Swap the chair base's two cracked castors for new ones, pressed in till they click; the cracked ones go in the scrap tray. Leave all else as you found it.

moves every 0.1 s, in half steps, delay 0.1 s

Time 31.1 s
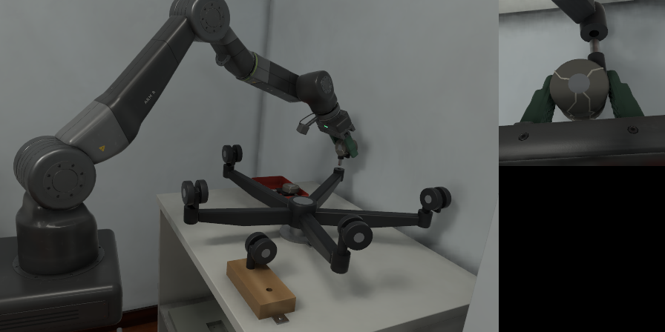C517 R578575542554580525458500591050e473492485

R500498497
hold
R496498498
R486494502497500505500
R471494507495500512500
R451502511492500521500
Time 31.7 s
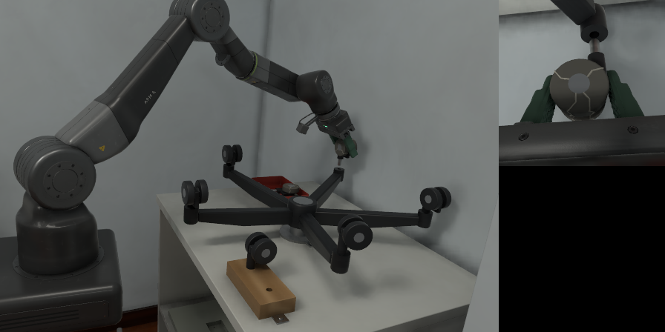C517 R577575542553581524458500591050e472492485

R433516514488502529500
R417528520484502536500
R407536521481500541500
R404540521482500543500
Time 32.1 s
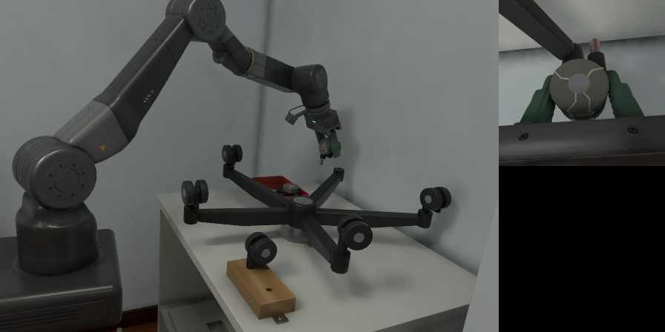C517 R564578546536592516459500591050e470492489

R407542521482502543500
R407544521480502544500
R408546520482502543500
R417544518483502542500
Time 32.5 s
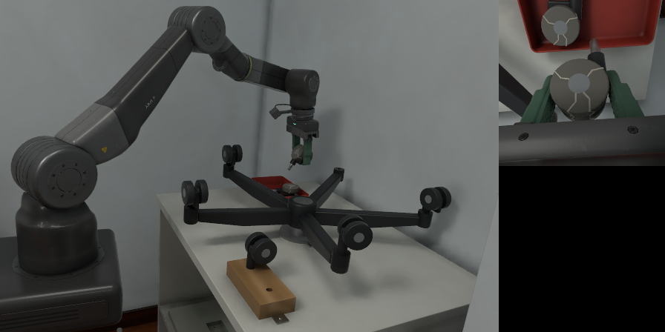C517 R543587551505600502460500592050e470499497

R427542514485502537500
R449536508490502528500
R469528504492500518500
R486514499495500510500
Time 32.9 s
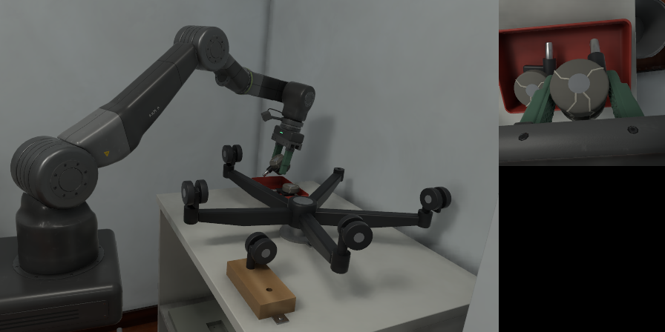C517 R528597555479597491461500592050e472509504

hold
hold
R499498499
R499500499
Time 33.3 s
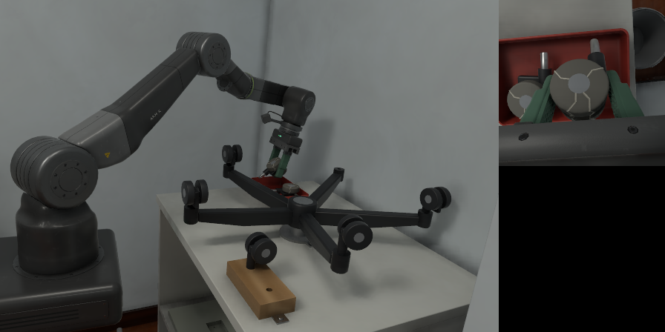C517 R526599555474596489461500592050e473511506

R499512499
R499524501
R499532501
R499534501
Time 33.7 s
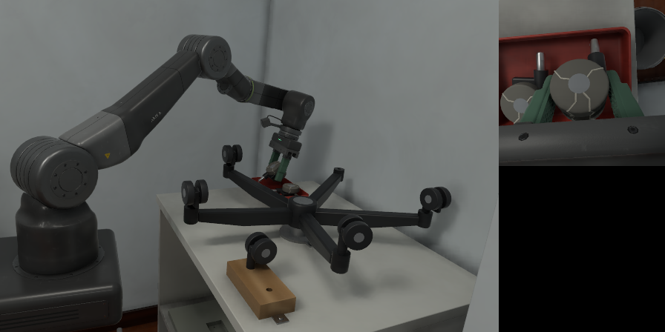C517 R526603555474596489461501592050e474513507

R499528499
R499520499
R499508499
hold
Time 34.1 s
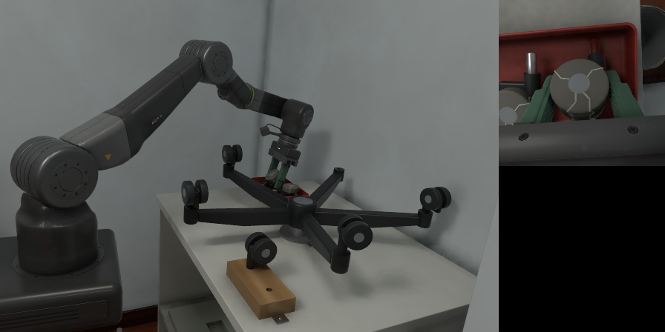C517 R526609556474596489461500592050e475516508

hold
R499500499500500500510
hold
hold
R500500497501500499500
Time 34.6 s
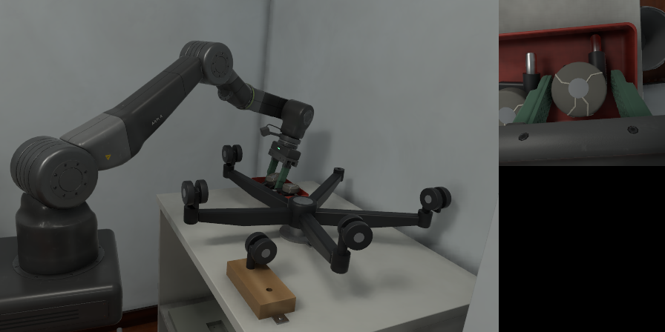C517 R526609556474596489461500592060e475516508

hold
hold
hold
hold
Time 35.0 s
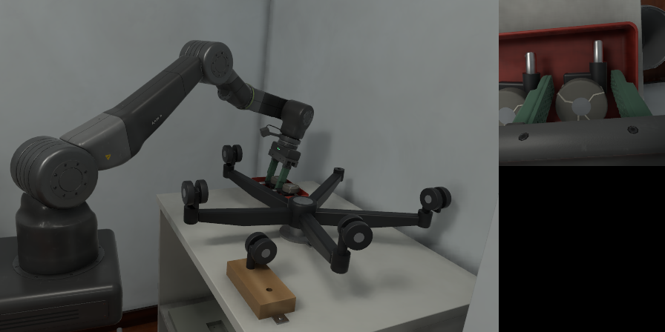C517 R526609556474596489461500592060e475516508

R497474497
R498450494500500500503
R497436484503500495500
R496432469505500490500
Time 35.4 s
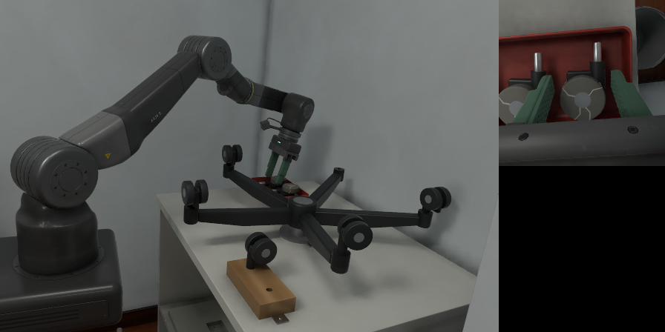C517 R526602555475596489461500592060e474513507

R491430439506500486500
R487438410507498483500
R484448391508498482500
R481458386508500482500
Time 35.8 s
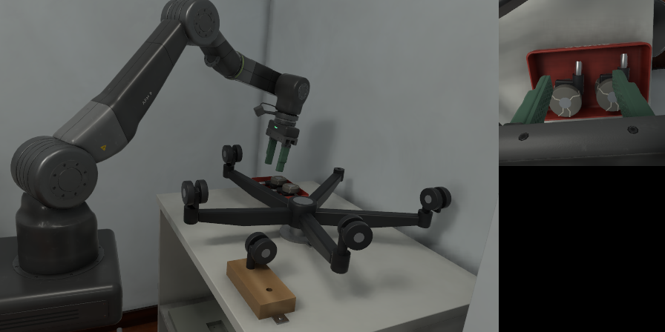C517 R524589540486599495461499592063e467494495

R480468381507500481500
R480474378507498481500
R480478378507498481500
R480480378507500481500
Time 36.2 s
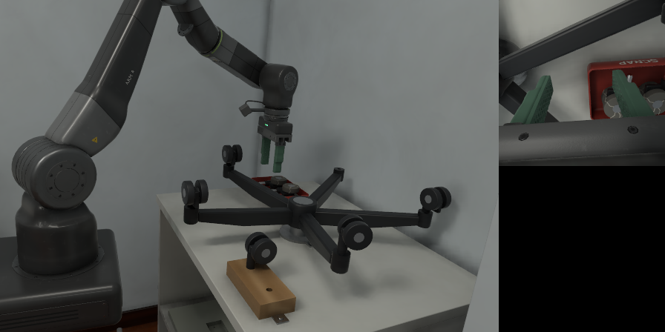C517 R520582514500600501460499592063e455475475

R480484378508500482500
R482488377508498482500
R480492378507498481500
R479494380507500481500
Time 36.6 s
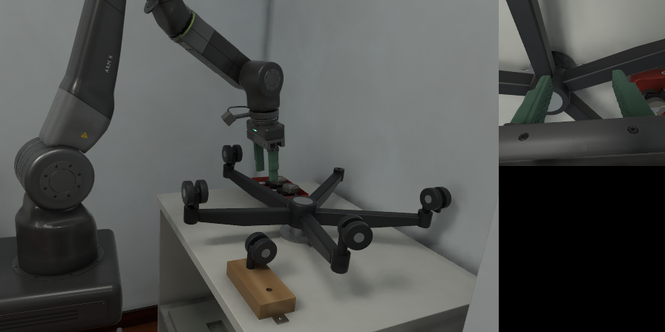C517 R516579487515599508459499591063e442465457

R480498378507500481500
R480502378507500481500
R480506378508500482500
R480510381508498482500
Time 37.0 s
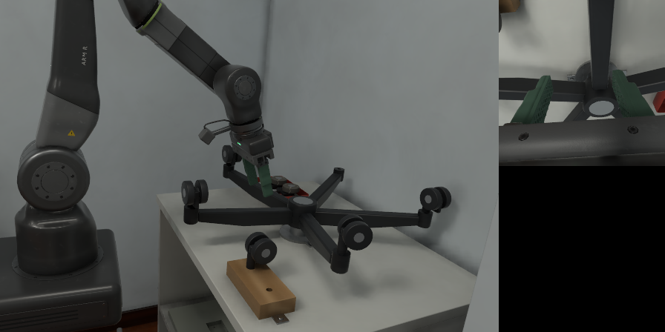C517 R512579461529595514458499591063e430460443

R484514389505500482500
R485520398505500485500
R487526413504500486500
R492530427505500488500
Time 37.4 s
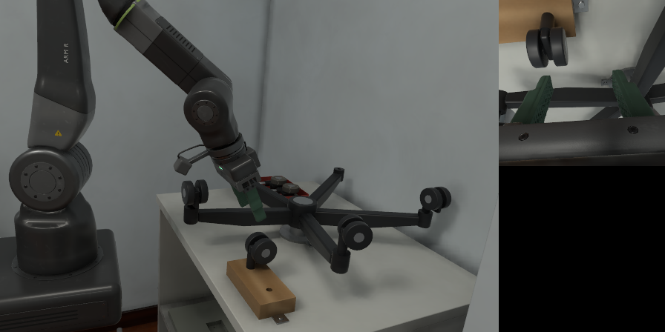C517 R508583437541589520458499591063e425459436

R495536449503500492500
R498536470502500493500
R499522487
R499508496
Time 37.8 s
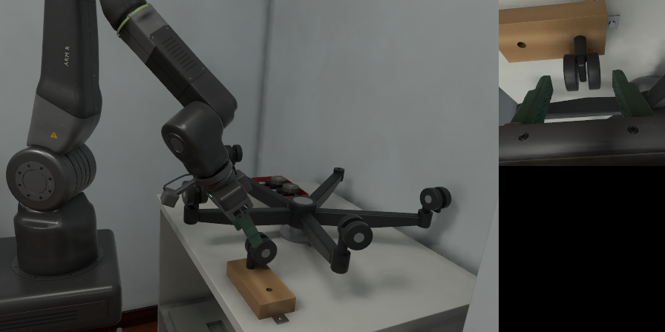C517 R507590427547586522458500591063e432460433

hold
hold
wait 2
R500500503
hold
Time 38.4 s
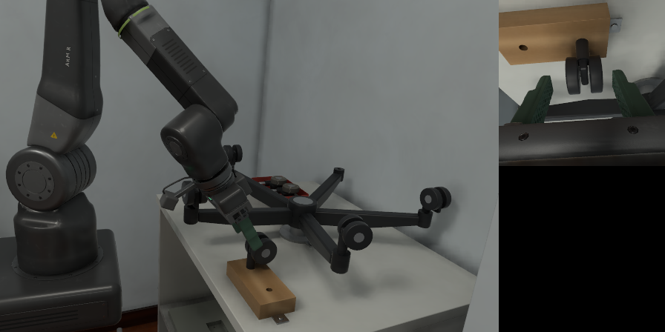C517 R507591427547586522458500591063e434461432

R500500503
hold
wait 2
R507514505
R516528509
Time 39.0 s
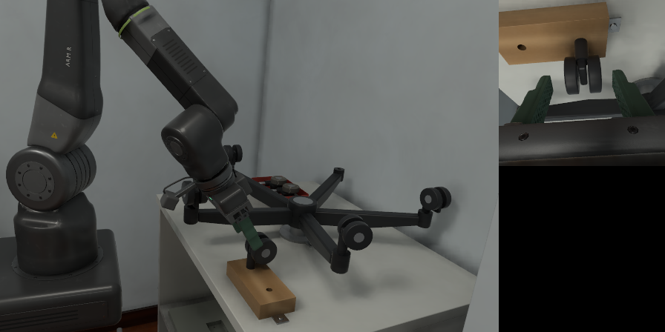C517 R507591428547586522457500591063e434461432

R525540513
R527544516
R523540514501502499500
R515528508501502499460
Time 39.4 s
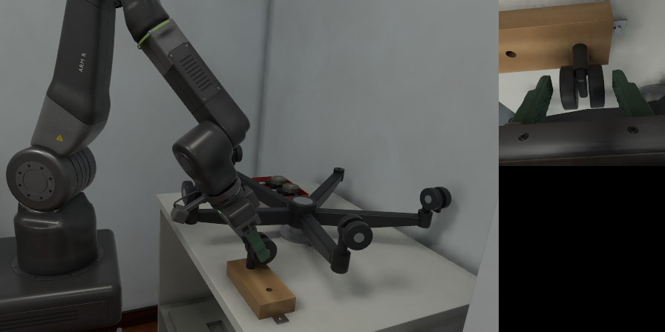C517 R512599430546586522458500591063e446464432

R508514503500500500460
R501502501499500499460
hold
R497498500500500500500
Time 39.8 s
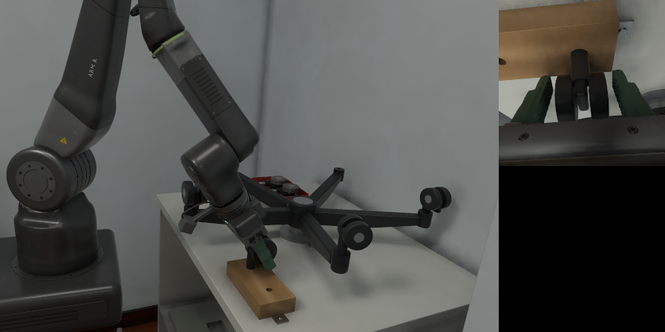C517 R514603431547586522458500591063e452466431

R500500500501500501460
R499500501500500500490
R499500501500500500490
R499500501500500500490
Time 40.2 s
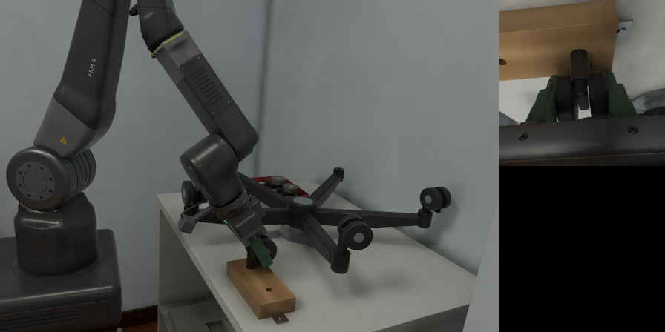C517 R514603431547586522458500591043e452466431

hold
hold
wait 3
R500480500
R501460501
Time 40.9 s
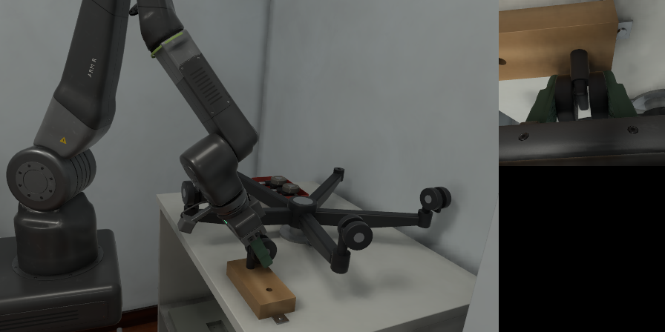C517 R514603431547586522458500591043e452466431

R502446506
R506440513
R519432537500498500500
R534430563
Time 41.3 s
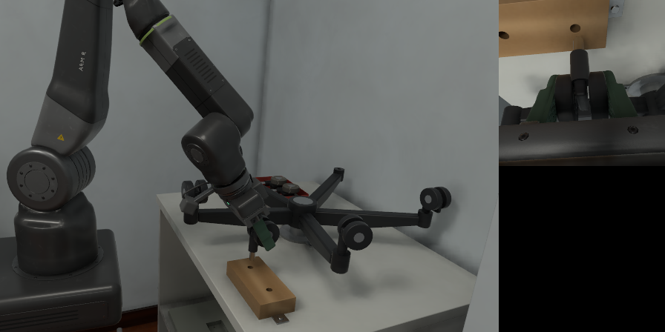C517 R515593433547586522458500591043e441462434

R547438586499498499500
R555446601500498497500
R559456608501498499500
R560464610501498499500
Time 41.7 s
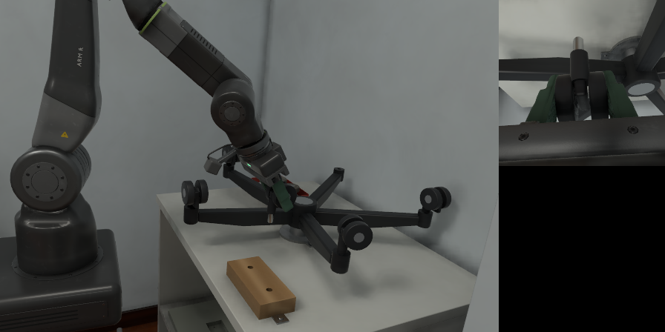C517 R525579450547586522457501590043e434461439

R563472613503498497500
R561476614
R561480614501496499500
R563482613
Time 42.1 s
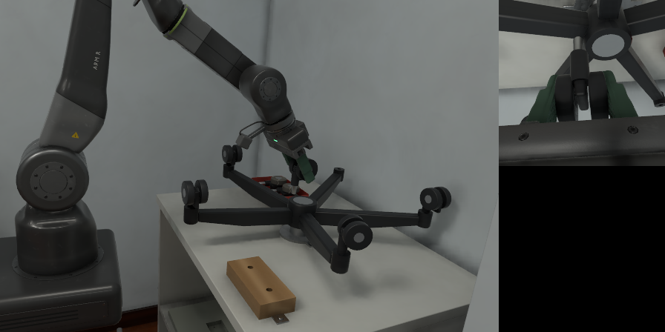C517 R538572475547585523456501590043e441463447

R563486613
R561488614503498500500
R561492614501496499500
R561494611
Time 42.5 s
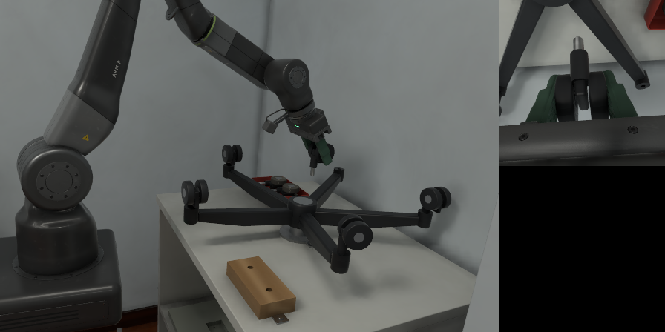C517 R552569500547585524454500589043e452469459

R561498611501498499500
R563500613
R561506611501496499500
R559510608
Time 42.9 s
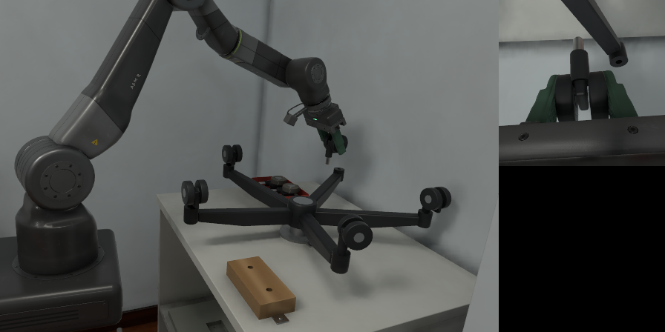C517 R566569526546585525452501588043e464479474

R550518592
R537524569501498499500
R522528537
R508530512
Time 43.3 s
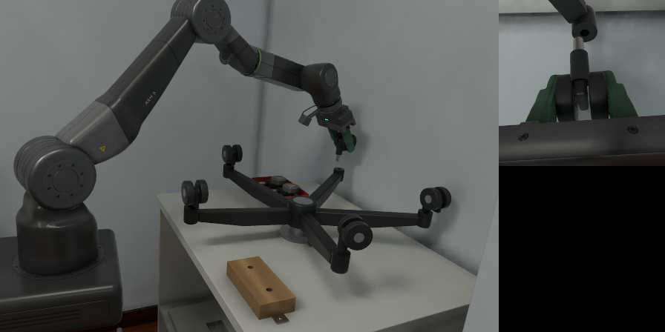C517 R577573546546585526451501587043e474494487

R501518499
R500504497
hold
hold
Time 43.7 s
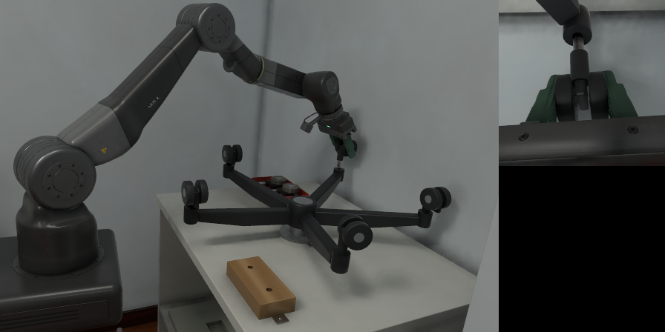C517 R578577548546585526450500587043e476497489

hold
hold
R498496494
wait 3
R501500499
R503506500503500500500
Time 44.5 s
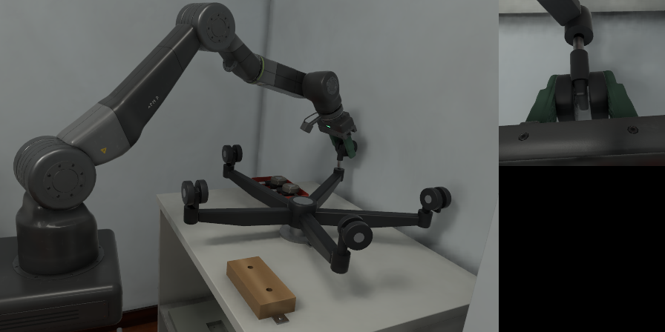C517 R578577548546585526450500587043e476496488

R501510499
R500510497
R500512497
R499516496
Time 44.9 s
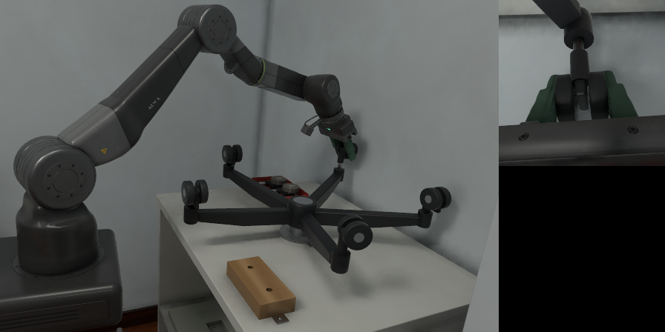C517 R579579548546584527450499587043e476497489

hold
R497502497
hold
hold
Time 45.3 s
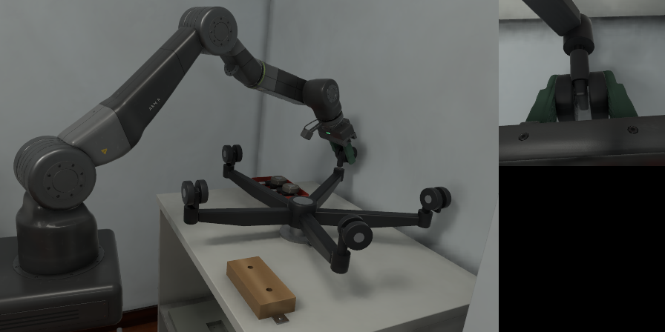C517 R579582548546584527450499587043e477498489

R499506496
R499518496
R500526497
R499526496
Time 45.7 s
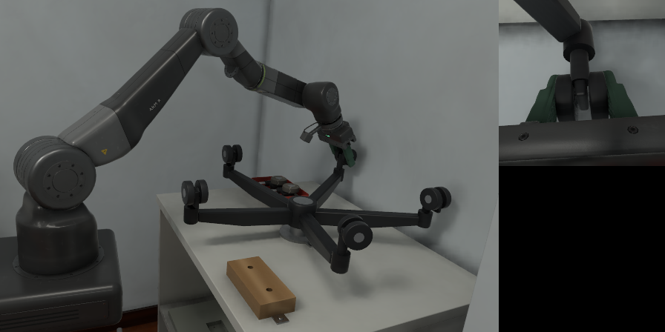C517 R579584548546584527450499587043e477499489

R499530496
R499528496
R499516496
R499504496
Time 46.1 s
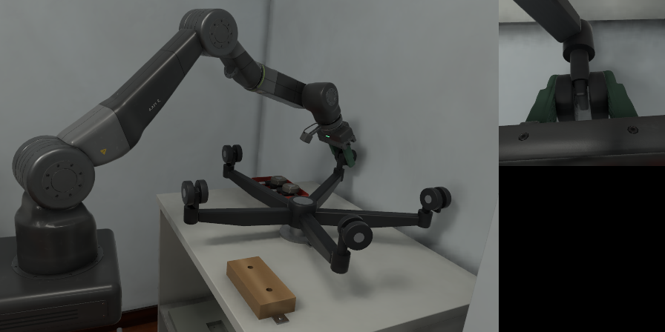C517 R579584548547584527450499587043e478499490

R499498496
R499492496
hold
hold
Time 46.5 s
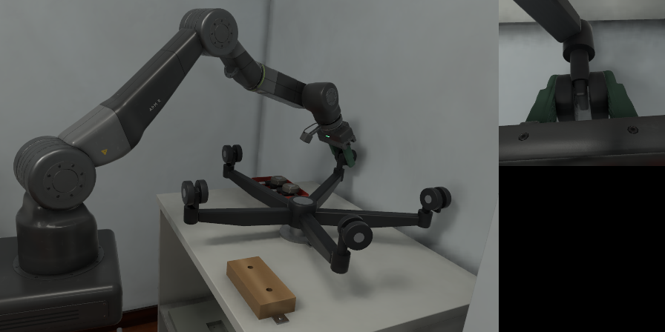C517 R579584548547584527450499587043e477499490

R499492496499500501519
hold
hold
hold
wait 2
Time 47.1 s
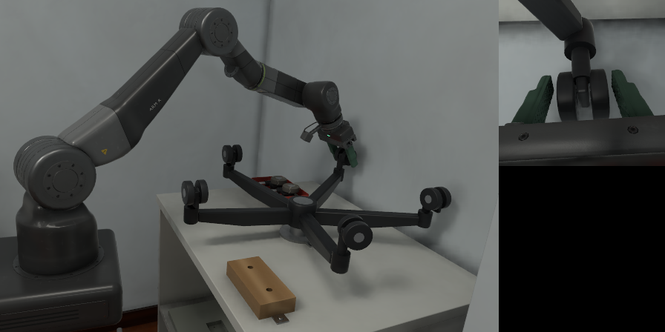C517 R579583548546584527450500587062e477499489

hold
hold
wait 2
R493476495
R486452491501500499528
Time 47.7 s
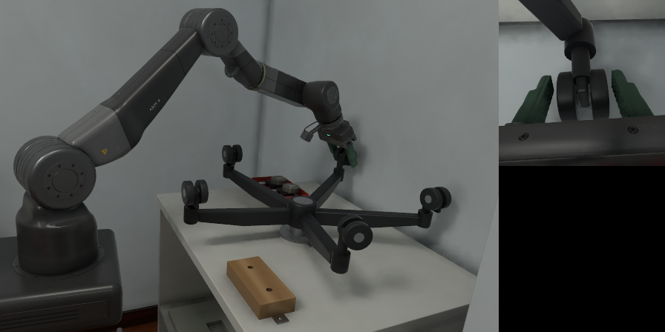C517 R579583548546585527450500587062e477499490

R474428483
R464418478
R455414473
R448424469
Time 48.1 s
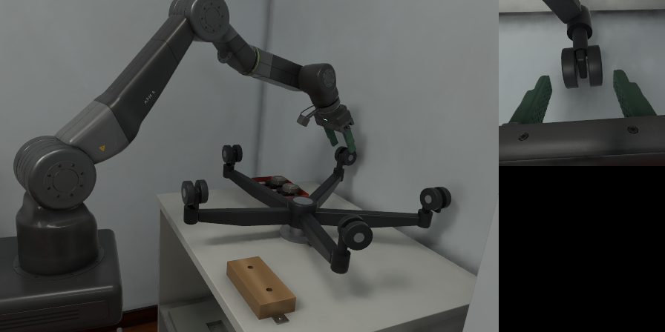C517 R574569545547584527450500587077e471490485

R456440472
R470458481
R484480491
hold
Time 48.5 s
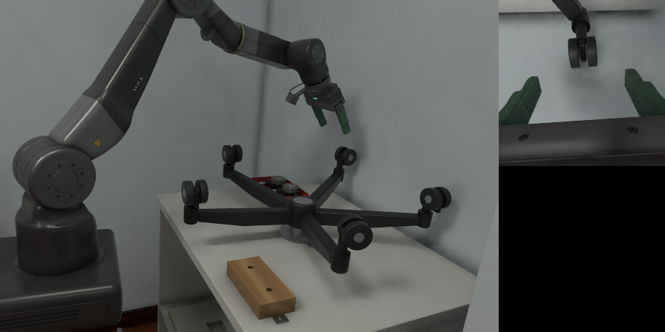C517 R565556540547584527450500587090e462480478

hold
hold
hold
hold
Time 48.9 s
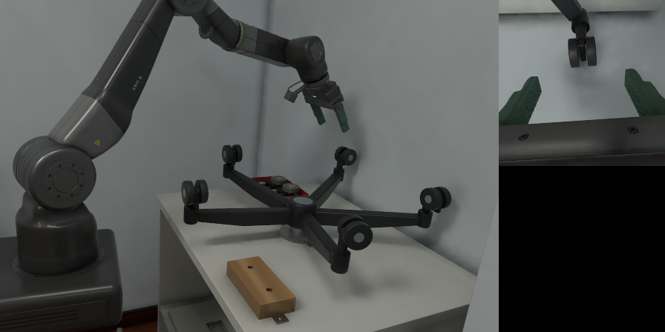C517 R564556540547584527450500587090e461480477

hold
hold
hold
hold
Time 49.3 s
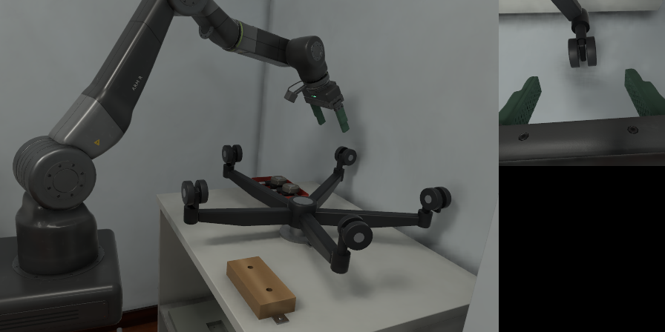C517 R564556540547584527450500587090e461480477

done
